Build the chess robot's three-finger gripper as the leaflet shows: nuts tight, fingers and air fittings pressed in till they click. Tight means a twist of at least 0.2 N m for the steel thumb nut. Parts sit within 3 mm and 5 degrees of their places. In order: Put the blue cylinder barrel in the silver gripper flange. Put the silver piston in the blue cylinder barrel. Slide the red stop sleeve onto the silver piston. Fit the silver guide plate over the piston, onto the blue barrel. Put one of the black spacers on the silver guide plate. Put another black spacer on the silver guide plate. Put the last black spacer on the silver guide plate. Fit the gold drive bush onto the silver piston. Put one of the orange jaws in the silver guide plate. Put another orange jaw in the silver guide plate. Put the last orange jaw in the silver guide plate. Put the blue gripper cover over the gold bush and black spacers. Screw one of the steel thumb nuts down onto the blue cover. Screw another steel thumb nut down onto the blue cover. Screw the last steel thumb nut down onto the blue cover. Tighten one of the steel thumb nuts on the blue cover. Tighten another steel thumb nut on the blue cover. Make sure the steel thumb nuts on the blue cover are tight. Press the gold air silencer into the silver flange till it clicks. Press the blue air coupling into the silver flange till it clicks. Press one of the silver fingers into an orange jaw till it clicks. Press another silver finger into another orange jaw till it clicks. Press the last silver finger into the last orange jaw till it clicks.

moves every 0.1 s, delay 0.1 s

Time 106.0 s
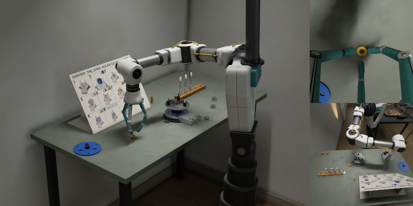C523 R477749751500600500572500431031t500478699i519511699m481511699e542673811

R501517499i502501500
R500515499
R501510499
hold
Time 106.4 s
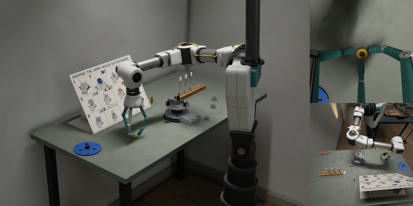C523 R476754751500600500572500431037t500475699i522512699m478512700e542675811

hold
hold
Rt500502500i498499500m503499500
Rt500507500i493496500m507496500
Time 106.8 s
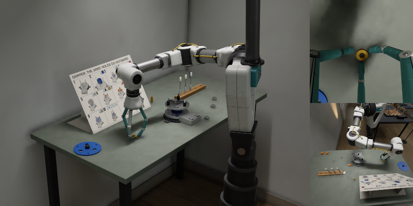C523 R476755751500600500572500431037t500475699i522512699m478512700e542676811

Rt500503500i499499500m501499500
Rt500504499i493496498m506496498
Rt500508498i488493496m512493496
Rt500511497i485492495m515492495
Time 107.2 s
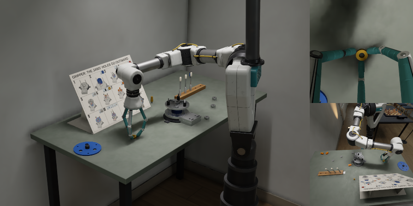C523 R477755751500600500572500431024t500481699i516509699m484509699e542676811

hold
Rm511494496
R501498499
R503490502i491494497m509493497
R508482507t500503499i497497499m503497499
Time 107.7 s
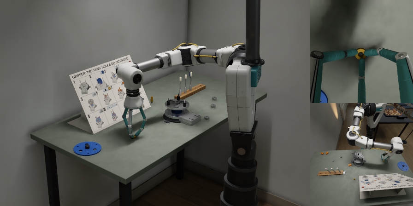C523 R477754751500600500572500431013t500486697i510507697m490506697e542675811

R516473518t500502500i497497499m504497499e520484518
R527468529t500504499i495496498m505497498
R535468539t500505499i494496498m506496498
R540472544t500506498i493495497m507496497
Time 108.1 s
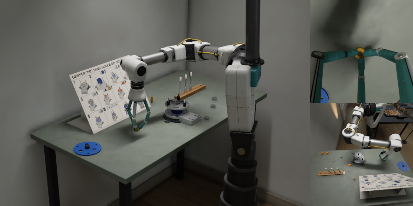C523 R483746758500600500572500431013t500485698i510506697m490506697e548671816

R542473547
R543475547
R543474547
R543475547
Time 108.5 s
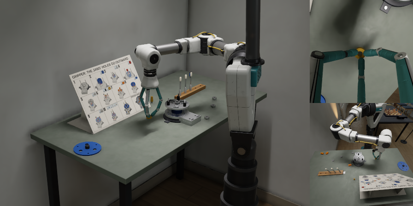C523 R497737774499600500572500431013t500485698i510506697m490506697e567666826

R543475547
R543475547
R543475547
R543476547
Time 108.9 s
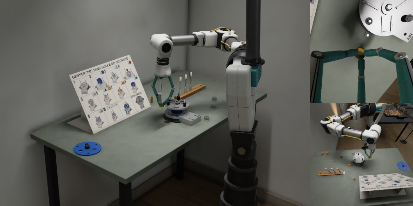C523 R512729791499600500572500431013t500485698i510506697m490506697e588661832

R542484546
R539494542
R529508531
R517516518
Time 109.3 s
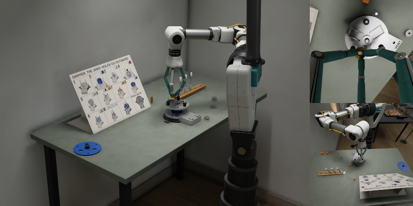C523 R526725807499600500572500431013t500485698i510506697m490506697e610658832

R507515507
R502508501
hold
hold
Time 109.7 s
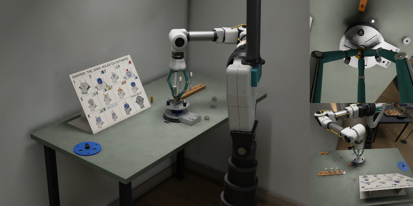C523 R529730810500600500572500431013t500485698i510506697m490506697e615657831

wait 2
R502500497
R503500495
R504502495
R503503496
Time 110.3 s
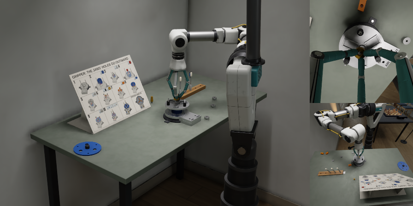C523 R530730809500600500572500431013t500485698i510506697m490506697e616657831

R502505498
R501505498
R501505498
R501505498
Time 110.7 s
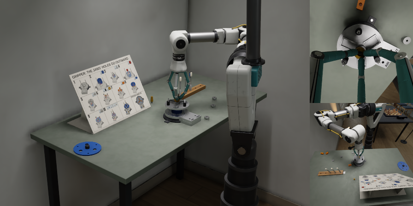C523 R530732809500600500572500431013t500485698i510506697m490506697e616658831

R500506498
R500506499
R501499499
R501498499
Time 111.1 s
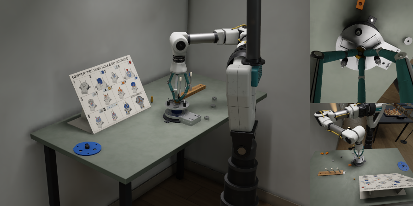C523 R530733809500600500572500431013t500485697i510507697m490506697e616658831

hold
hold
hold
hold
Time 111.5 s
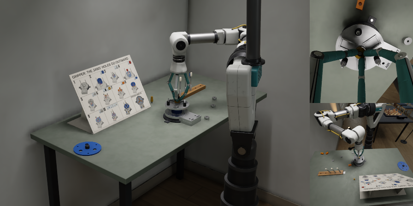C523 R530733809500600500572500431013t500485698i510507697m490506697e616658831

hold
R500499498
R500500498
R500502498
R500504499
R500505499
R500499499
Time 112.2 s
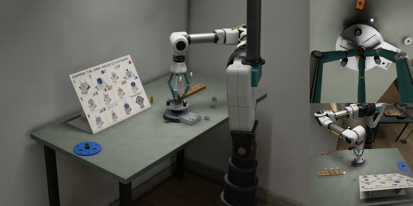C523 R530733809500600500572500431013t500485697i510507697m490506697e616658831

hold
hold
hold
hold
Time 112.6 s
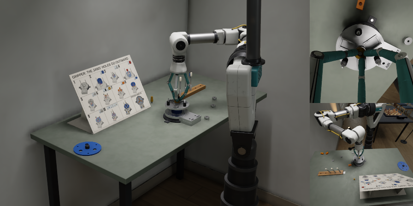C523 R530733809500600500572500431013t500485697i510507697m490507697e616658831

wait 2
R501500498
R501501499
R501503499
R501505499
hold
R500499499500500500500
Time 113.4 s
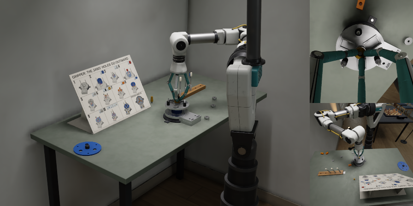C523 R530733809499600500572500431013t500485697i510507697m490507697e616658831

hold
hold
hold
hold
hold
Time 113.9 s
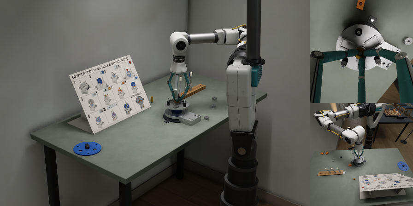C523 R530733809499600500572500431013t500485697i510507697m490507697e616658831

R501494498
R501489498
R501488498
hold
hold
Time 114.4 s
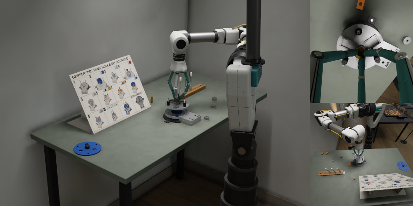C523 R530731809499600500572500431013t500485698i510507697m490506697e616657831

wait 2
R500499499
R500500500
R500502500
R500503499
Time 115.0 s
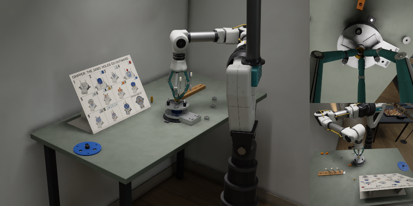C523 R530731809500600500572500431013t500485698i510507697m490506697e616657831

R501504499
R501504499
R501504499
R500504498
